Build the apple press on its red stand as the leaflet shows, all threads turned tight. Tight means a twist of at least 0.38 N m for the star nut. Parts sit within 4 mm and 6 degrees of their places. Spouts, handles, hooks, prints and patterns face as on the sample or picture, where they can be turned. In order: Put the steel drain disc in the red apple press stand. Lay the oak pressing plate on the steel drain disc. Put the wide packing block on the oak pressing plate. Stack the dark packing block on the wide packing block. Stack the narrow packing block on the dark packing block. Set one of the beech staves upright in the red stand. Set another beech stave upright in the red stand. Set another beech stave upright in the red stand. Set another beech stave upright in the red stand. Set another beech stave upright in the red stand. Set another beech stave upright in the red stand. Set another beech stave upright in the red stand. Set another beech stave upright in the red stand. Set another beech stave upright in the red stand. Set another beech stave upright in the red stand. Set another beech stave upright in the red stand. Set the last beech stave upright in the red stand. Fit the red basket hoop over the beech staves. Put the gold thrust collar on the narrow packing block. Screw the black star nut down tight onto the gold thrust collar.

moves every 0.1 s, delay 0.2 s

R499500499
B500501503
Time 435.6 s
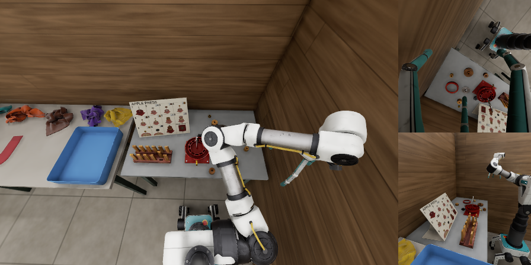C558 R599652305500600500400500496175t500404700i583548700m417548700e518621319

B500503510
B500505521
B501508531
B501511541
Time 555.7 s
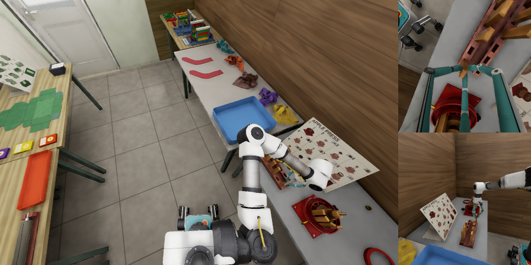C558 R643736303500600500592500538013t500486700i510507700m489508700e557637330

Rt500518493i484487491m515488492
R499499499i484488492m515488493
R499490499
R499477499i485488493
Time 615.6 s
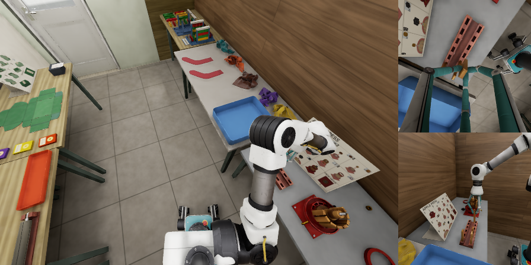C558 R628704335500600500408500462006t500487699i505506697m496506697e552587304

R530501468500493499500e533492489
R538502458500490500500
R543502452500488500500
R546502450500488500500
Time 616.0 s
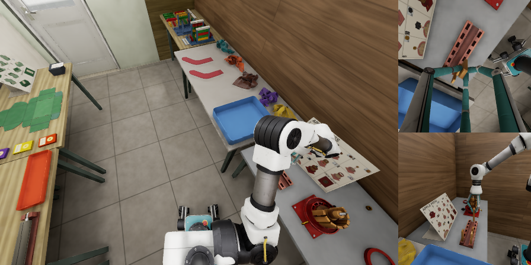C558 R635705328500600500410500457006t500487699i505506697m496506697e561585300

R546502449500488500500
R546502449499488499500
R546503449499488499500
R546503449500488499500
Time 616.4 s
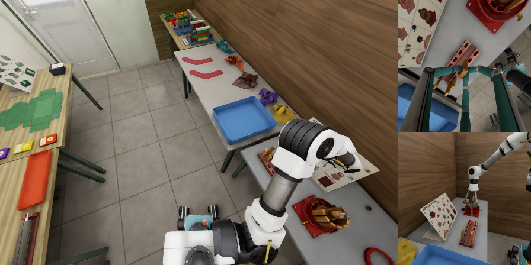C558 R650705313500600500417500445006t500487699i505506697m496506697e576582293

R547504450500488500500
R547504449500488500500
R546505449500488499500
R546506450500488499500i488488494m512486493e542516481
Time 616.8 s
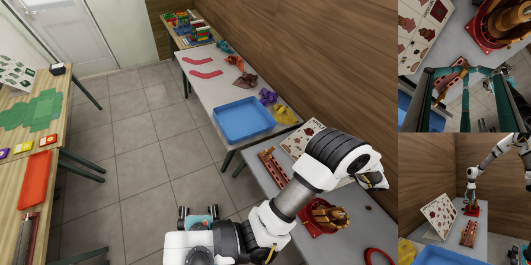C558 R666706296500600500425500434006t500487699i505506697m496506697e591583284

R544507450499489499500e540521486
R542508452499490499500i488490494m513489493e537526495
R533510461499493499500e532524495
R523512470500496499500e526520495
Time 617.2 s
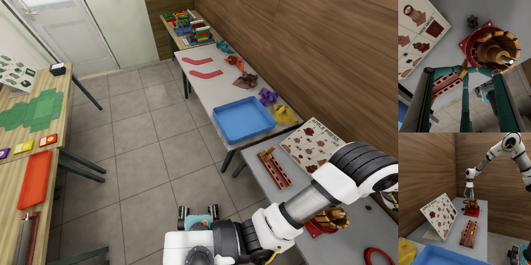C558 R682708280500600500435500424005t500487699i505506697m496506697e604588278

R512512482
R504511491
R500507497
hold
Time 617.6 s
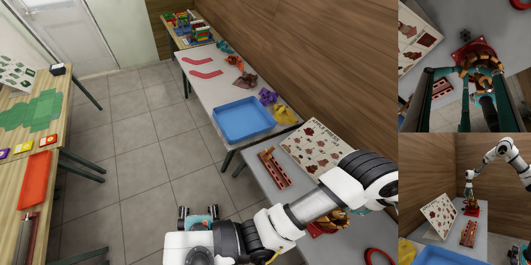C558 R689712271500600500439500421006t500487699i505506697m496506697e609591277

hold
hold
hold
R499501499
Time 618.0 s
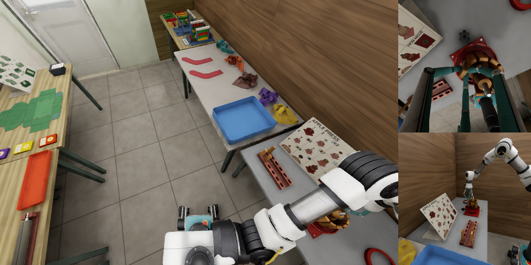C558 R690713270500600500439500421006t500487699i505506697m496506697e610592277

R500503500500499500500
R500505500
R500507500
R499507499
R498507499
R498507499
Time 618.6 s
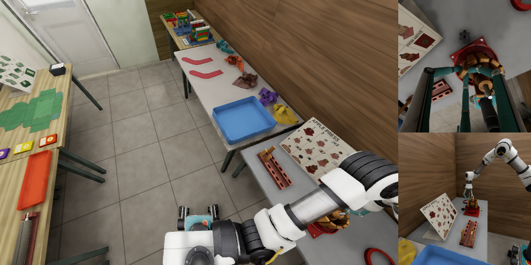C558 R690715271500600500439500421006t500487699i505506697m496506697e611593277

R498507498
R498507497
R497507497
R496507497
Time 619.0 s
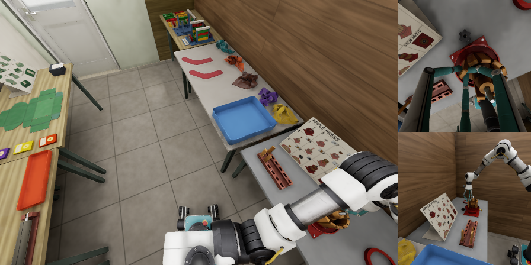C558 R690717271500600500439500421006t500487699i505506697m496506697e612594276

R496508497
R497508498
R498508498
R498506499
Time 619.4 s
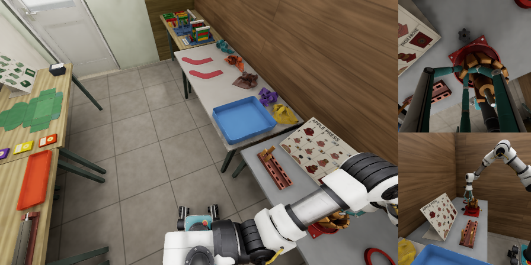C558 R689719270500600500439500421006t500487699i505506697m496506697e612594276

hold
hold
hold
hold
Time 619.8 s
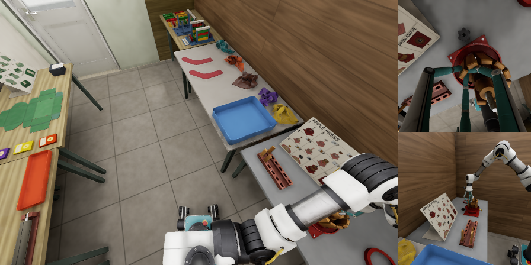C558 R689722270500600500439500421006t500487699i505506697m496506697e613594276

hold
hold
R499500498
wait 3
R498499499t500514495i490492495m511491494
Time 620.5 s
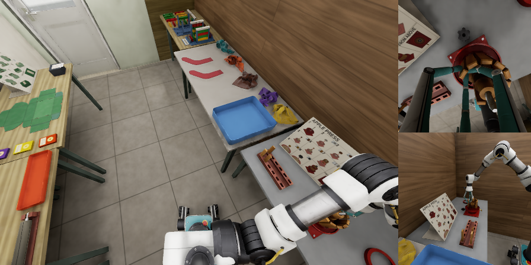C558 R689722270500600500439500421006t500487699i505506697m496506697e613594276

Rt500505498i496497498m504496498
R498498499t500499500i501500500m499500500
R499496499i501500500m499500500
R499488499t500499500i502501500m498501500
R498478500500501500500t500498500i502501500m498501500
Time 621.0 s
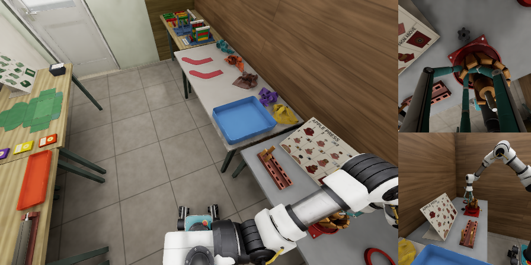C558 R689721270500600500439500421008t500486699i505507697m495507698e613594276

R492470505500502500500t500495500i505502500m494503500
R486467511500504500500t500494500i508502501m491503501
R475473523500506500500t500497500i508502502m491502501
R466482535500509500500i506501502
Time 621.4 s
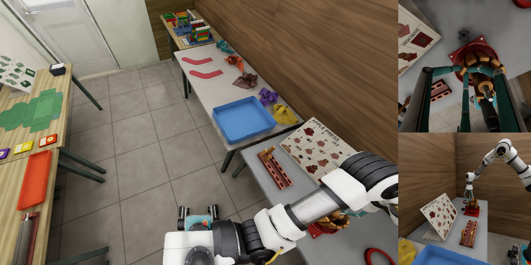C558 R688714271500600500438500421016t500482699i509509697m491509698e607590278

R459493545500510500500m497500501
R455500550500511500500m498500501
R453506552500511501500i501500500
R453508553501511501500
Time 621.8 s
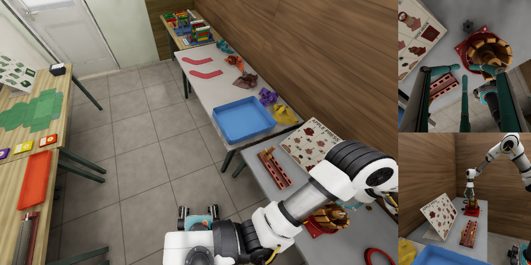C558 R677708283501600500431500428026t500480699i517510699m483510699e595587287

R453510553501511501500
R453511552501511500500
R453512552500511500500
R453512552500511500500
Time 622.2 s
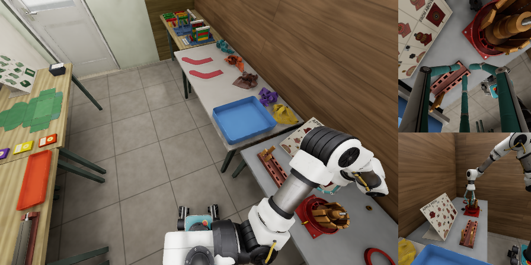C558 R664710298500600500423500436027t500480699i517510699m482510700e585587294

R453513553500510500500
R453514552501510500500
R453515552501510500500
R453516552501511501500
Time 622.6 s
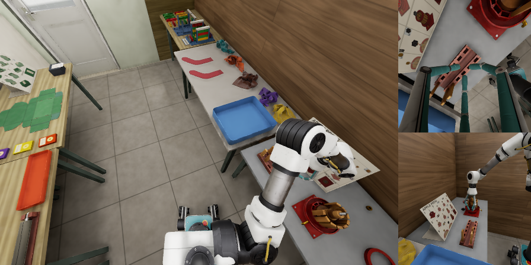C558 R648714316501600499415500447027t500480699i517510699m482510700e571590304

R454519552501510501500
R456522549501509501500
R464525539e482520516
R474526528501503500500e492518513
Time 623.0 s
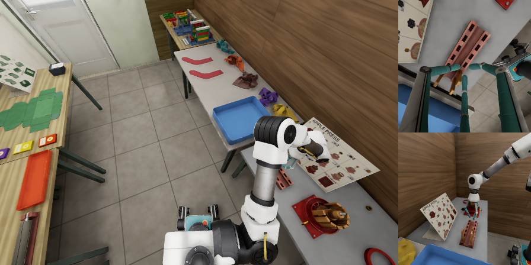C558 R631720336500600500409500458027t500480699i517510699m482510700e555598313

R485528516e502516511
R493530506e508516510
R498525501e511513508
R499519499e509509505
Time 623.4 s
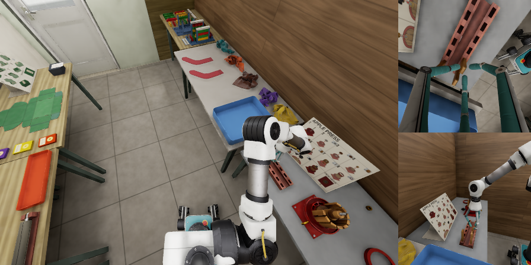C558 R623729345500600500408500462027t500480699i517510699m482510700e553604317

hold
R499504499
hold
hold
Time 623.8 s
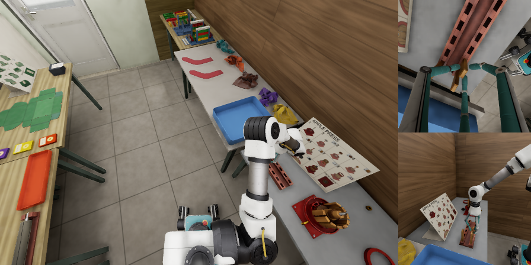C558 R623735346500600500408500462027t500480699i517510699m482510700e555606318

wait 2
Rt500504500i496498500m505497500
hold
Rt500504500
Rt500504500i496498500m505497500
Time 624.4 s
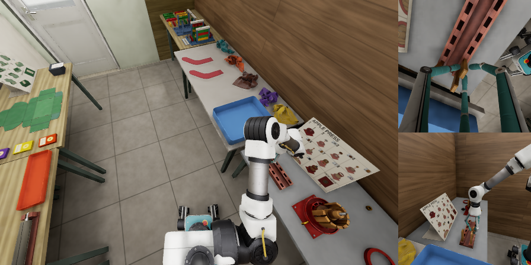C558 R623735346500600500408500462023t500482699i516509699m485509700e555606318

Rt500504500i496498500
Rt500501500m505497500
Rt500499500i496497500m500499500
Ri496497500
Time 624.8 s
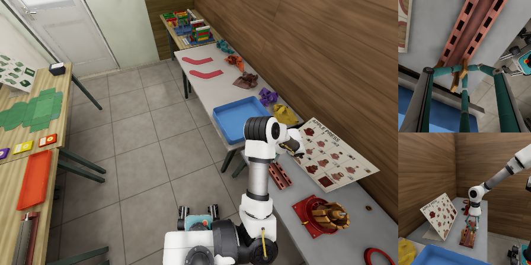C558 R623735346500600500408500462014t500485700i511508699m490507700e555606318

Ri496497500
Ri496496500
Ri496496500
Rt500502499i499498499m502499499
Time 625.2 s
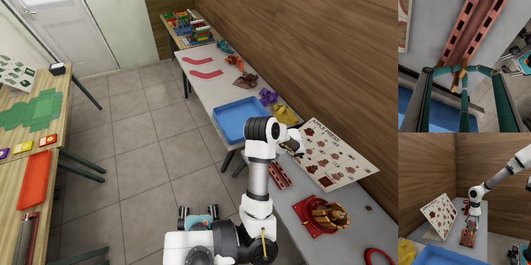C558 R623735346500600500408500462012t500483700i507505700m489506700e555606318

Rt500509497i493495496m510494496
Rt500515495i486490492m517490493
Rt500518493i481487490m519488491
Rm515489493
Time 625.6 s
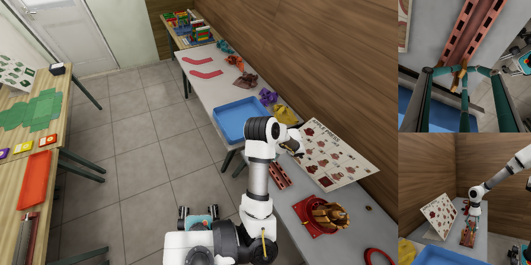C558 R623735346500600500408500462006t500485699i504505699m494505698e555606318

R499495499t500517494i483487491m514489493
R499484499t500516495i484486491
R499468499m514488493
R498451499
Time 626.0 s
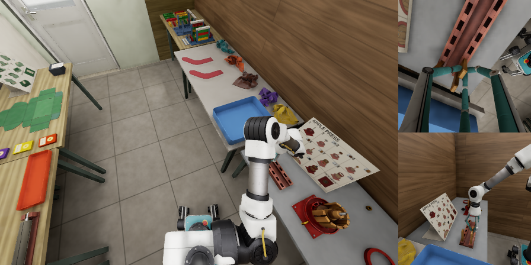C558 R623735345500600500408500462005t500486698i503505698m495504698e555605318

R498440498
R498436499i485485492
R499444499
R499457499
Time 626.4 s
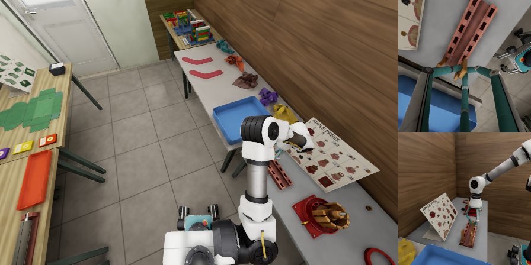C558 R623716346500600501408500462005t500485699i503504698m495504698e548598312

R499473499
Ri486484491m513488493
hold
R499499499
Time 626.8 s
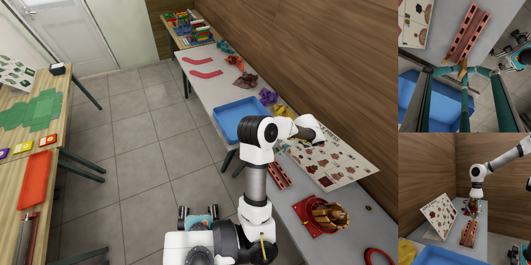C558 R623705346500600500408500462005t500485699i503504698m495504698e545594310

hold
hold
R507500489500496500500
R516501478500491500500i487484492m512488494e521491493
R528501463500485500500e533486488
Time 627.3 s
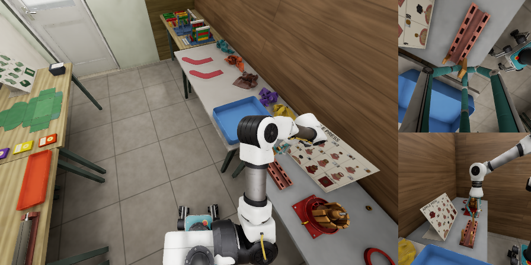C558 R623704346500600500408500462005t500485699i503504698m495503698e545594310

R537502453500481500500e542483483
R542503446500478500500e547482479
R544503444499476499500e550483476
R544503443499476499500e551485474
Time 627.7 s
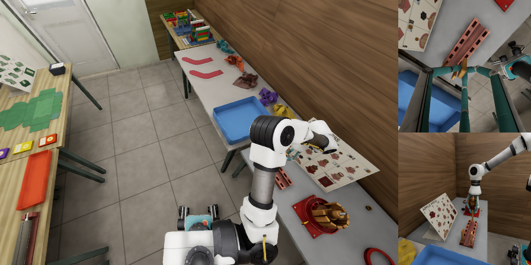C558 R635705332500600500417500444005t500485699i504503698m495503698e558588304

R543503443499476500500i488483492m510488494e551488472
R543504443500476500500
R543504443500476500500
R543505443500476499500
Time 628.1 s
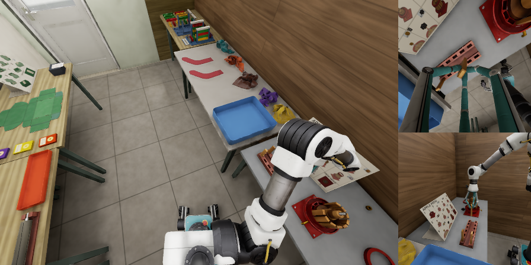C558 R650706313500600500436500423005t500484699i504503698m495503698e574582294

R544505444500476499500
R544506444500476499500e546505471
R544506444499476500500e543511478
R543507444499477500500e538517489
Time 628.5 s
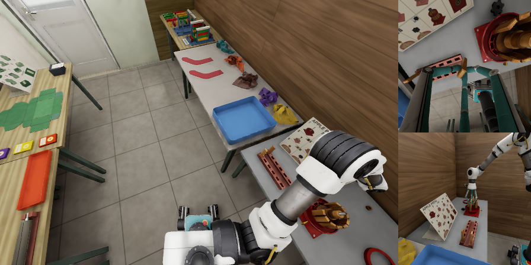C558 R665707295500600500460500408005t500484699i504503698m495503698e590581282

R541507446499479500500t500518493i489483492m509488494e535521496
R534508455500485499500e530520497
R525509467500491499500
R513510480m508489495
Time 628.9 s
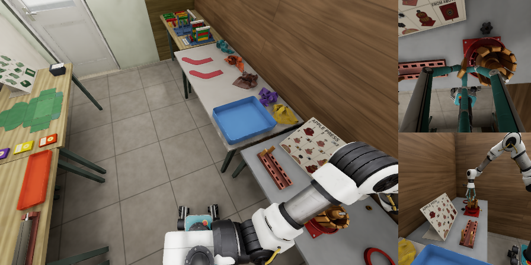C558 R679710278499600500483500401005t500484699i504503698m495502698e601586279

R505510490
R501507496
R499504499
hold
